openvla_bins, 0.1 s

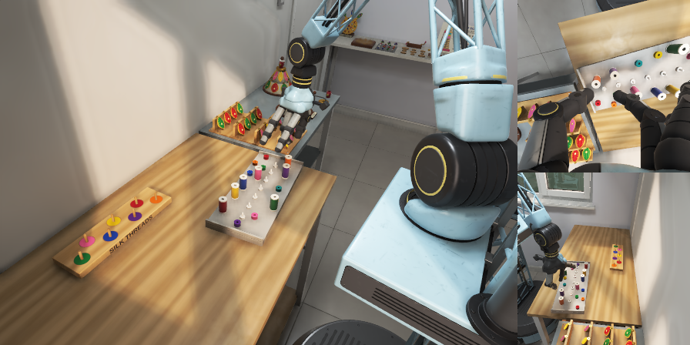R 116 -124 1122, -8 82 56, -64 39 -66, 33, tips 0 -29 176, 30 125 157, 0 27 178, -30 125 157. Camera 713, 6 -81 -58

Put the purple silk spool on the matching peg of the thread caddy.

126 133 129 128 128 130 56 128 128 128 128 128 128 128 128 128 128 128 128
